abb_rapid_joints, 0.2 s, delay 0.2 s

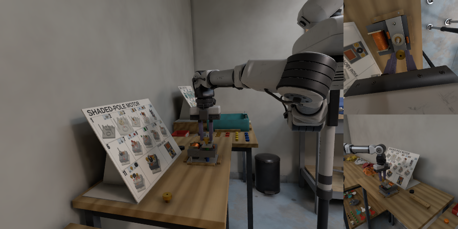R joints -80 110 72 126 63 91 -141, 588 64 105, 0 -1 -100, -100 -1 0, 24. Torso joints 549. Base. Camera 470 806 304, 32 -94 -13, -95 -31 -7
MoveAbsJ [-79.6,110.3,72.2,126.5,63.2,90.9,-140.8], vmax, fine, tool0;
g_MoveTo 23.8;
Set_torso [549.1];
Set_base [0.0,0.0,0.0];

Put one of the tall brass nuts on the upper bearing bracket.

MoveAbsJ [-79.6,109.9,73.0,127.0,63.9,90.4,-140.8], vmax, fine, tool0;
g_MoveTo 14.7;
Set_base [-0.1,0.0,0.0];
